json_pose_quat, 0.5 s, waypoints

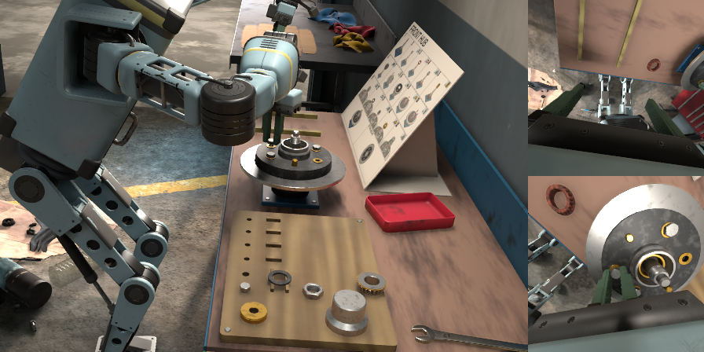R 416 -181 108, 0 0 -100, 87 -49 0, 16. L 419 226 209, -24 -27 -93, 5 -96 27, 110. Base. Camera 346 -1474 654, 4 89 -45, 100 -1 7
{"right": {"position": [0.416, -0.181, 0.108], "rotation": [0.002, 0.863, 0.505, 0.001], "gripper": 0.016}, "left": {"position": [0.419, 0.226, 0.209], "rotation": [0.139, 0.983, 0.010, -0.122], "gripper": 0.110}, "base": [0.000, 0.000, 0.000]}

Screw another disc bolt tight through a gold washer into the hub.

{"right": {"position": [0.416, -0.181, 0.106], "rotation": [0.002, 0.957, 0.289, 0.000], "gripper": 0.000}}
